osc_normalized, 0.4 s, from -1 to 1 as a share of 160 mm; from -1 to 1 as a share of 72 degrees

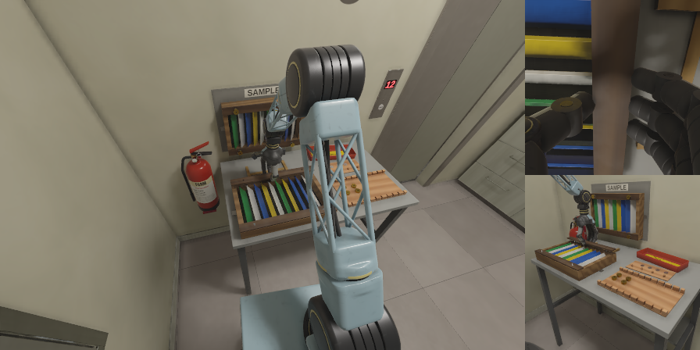R 734 39 90, 0 0 -100, 100 9 0, 33, tips 0 -30 176, 30 26 178, 0 26 178, -30 27 178. Base. Camera 21 191 795, 71 -10 -70, -15 -99 0

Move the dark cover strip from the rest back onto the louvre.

[0.001, 0.001, -0.015, 0.000, 0.000, 0.000, 0.76, 0.000, 0.000, 0.000, 0.000, 0.000, 0.000, 0.000, 0.000, 0.000, 0.000, 0.000, 0.000, 0.000, 0.000, 0.000]
